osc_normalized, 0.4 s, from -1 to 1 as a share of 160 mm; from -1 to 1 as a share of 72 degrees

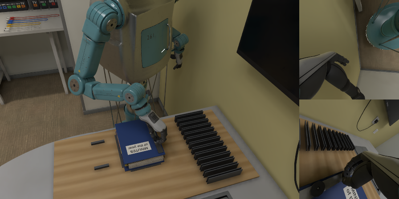R 374 -292 843, 0 1 -100, 100 1 0, 17, tips 14 30 124, 24 62 125, 6 62 125. L 14 318 785, -80 14 -59, -60 -29 75, 96, tips 15 12 123, 21 -106 124, 4 -106 125. Base. Camera 729 -795 1592, -47 59 -66, 77 63 2

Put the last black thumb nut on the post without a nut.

[0.004, -0.003, 0.000, 0.001, 0.002, -0.126, 0.57, -0.014, -0.090, 0.023, 0.006, 0.042, 0.011, -0.001, 0.051, 0.016, 0.000, 0.000, 0.000, 0.000, 0.000, 0.000, -1.00, 0.000, 0.000, 0.000, 0.000, 0.000, 0.000, 0.000, 0.000, 0.000, 0.000, 0.000, 0.000]
